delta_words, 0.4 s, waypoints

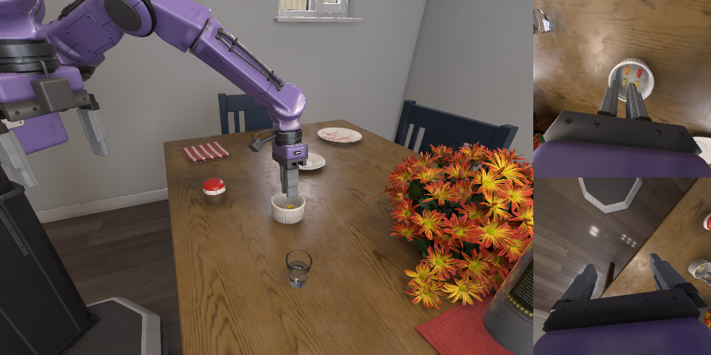R -291 160 339, 0 100 0, 41 0 91, 94. L 57 347 556, 6 98 -17, -35 18 92, 18. Camera 431, 0 49 87, 100 0 0

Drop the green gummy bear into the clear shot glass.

R right 0 L right 6 down 60 ccw 1
